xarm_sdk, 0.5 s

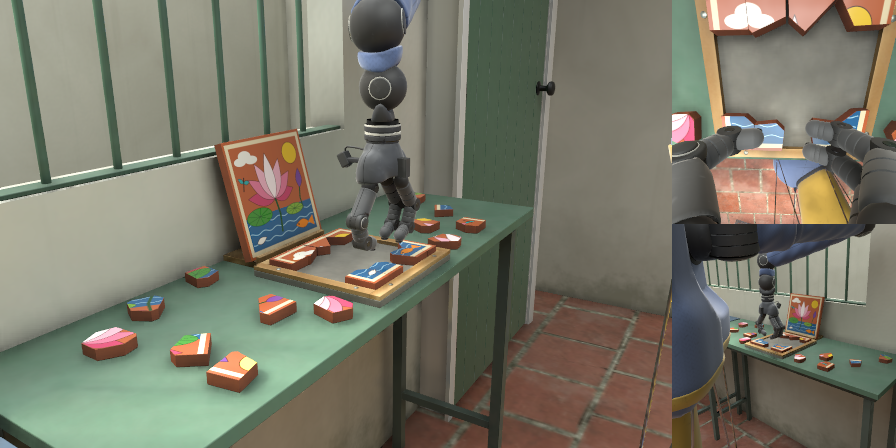R 600 -259 862, 1 1 -100, -67 -75 -1, 47, tips 0 -35 159, 15 34 161, -15 34 160. Base. Camera 753 711 1189, -7 -96 -28, -100 8 -2
arm.set_servo_cartesian([599.6, -258.9, 862.2, -179.4, -0.2, -41.7])
arm.set_gripper_position(261)
arm.move_thumb(0.0, -35.3, 158.7)
arm.move_index(15.2, 34.2, 160.6)
arm.move_middle(-15.2, 33.8, 160.2)
base.move(0.0, 0.0, 0.0)

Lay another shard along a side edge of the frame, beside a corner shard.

arm.set_servo_cartesian([714.0, -179.3, 861.8, -179.6, 0.2, -69.0])
arm.set_gripper_position(263)
arm.move_thumb(0.0, -35.5, 158.8)
arm.move_index(15.2, 34.4, 160.5)
arm.move_middle(-15.2, 34.0, 160.1)
base.move(-0.1, 0.1, 0.0)
